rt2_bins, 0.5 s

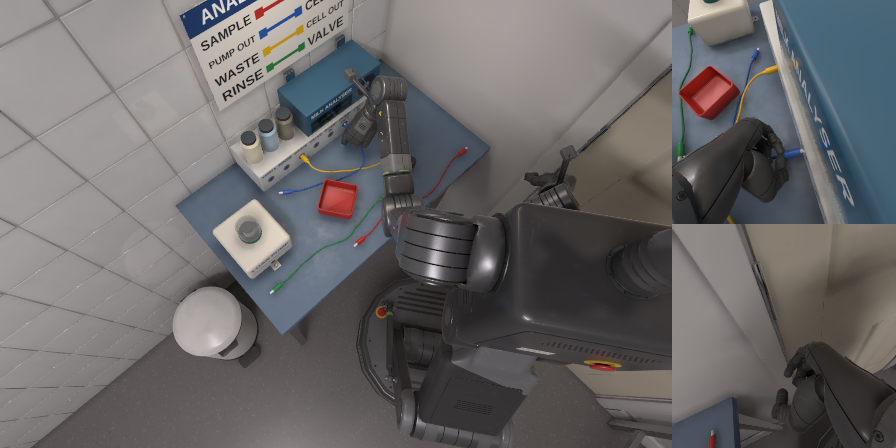R 359 -84 131, 64 30 -70, 25 -95 -18, 9, tips 17 30 106, 18 64 107, 6 44 74, -10 40 66, -22 39 60. L 479 397 28, 50 9 -86, 79 -45 41, 0, tips 14 -46 105, 18 -59 107, 6 -45 63, -10 -43 56, -22 -41 51. Base. Camera -196 338 958, 37 6 -93, 18 -98 1

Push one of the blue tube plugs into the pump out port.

0 128 128 128 128 128 128 230 128 128 128 128 128 128 128 128 128 128 128 128 128 128 128 128 128 130 130 127 129 254 128 128 128 128 128 128 128 128 128 128 128 128 128 128 128 128 128 128
